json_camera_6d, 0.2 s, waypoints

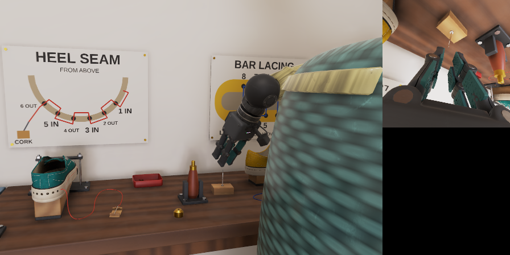R 96 83 874, -35 75 56, -80 8 -60, 19. Camera 315, 2 -99 -14
{"arm": {"position": [0.096, 0.083, 0.874], "rotation": [0.495, 0.658, -0.568, -0.795, 0.080, -0.601], "gripper": 0.019}}

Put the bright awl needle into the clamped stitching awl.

{"arm": {"position": [0.095, 0.094, 0.877], "rotation": [0.496, 0.657, -0.568, -0.795, 0.080, -0.601], "gripper": 0.019}}
